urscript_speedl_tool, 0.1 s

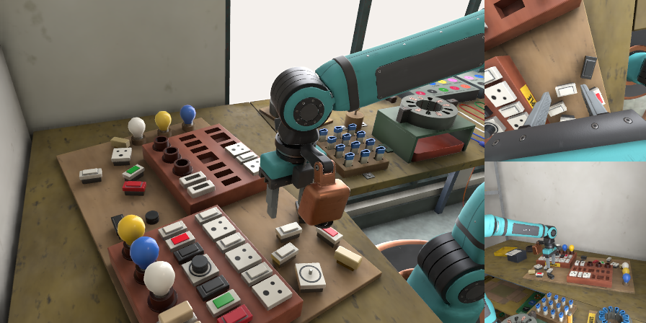R 101 484 567, 0 100 1, 91 -1 42, 58. Base. Camera 568, 2 56 83, 100 -3 0

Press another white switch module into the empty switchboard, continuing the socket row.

speedl(in_tool([-0.014, 0.000, 0.036, 0.00, 0.00, 0.00]), a=5)
rq_move(121)
set_base([0.000, 0.000, 0.00])
